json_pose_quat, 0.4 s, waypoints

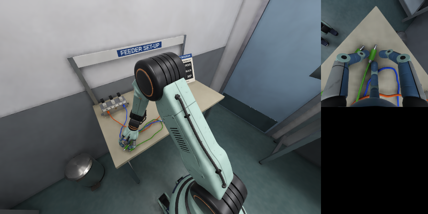R 414 160 22, -2 48 -87, 97 24 11, 27, tips 0 -23 146, 18 10 145, -18 10 145. Base. Camera 38 163 682, 57 -41 -71, -58 -81 0
{"arm": {"position": [0.414, 0.160, 0.022], "rotation": [0.161, -0.586, -0.770, -0.191], "gripper": 0.027, "thumb": [0.000, -0.023, 0.146], "index": [0.018, 0.010, 0.145], "middle": [-0.018, 0.010, 0.145]}, "base": [0.000, 0.000, 0.000]}

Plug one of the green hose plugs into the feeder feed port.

{"arm": {"position": [0.414, 0.160, 0.012], "gripper": 0.034, "thumb": [0.000, -0.025, 0.147], "index": [0.021, 0.013, 0.147], "middle": [-0.022, 0.012, 0.147]}}
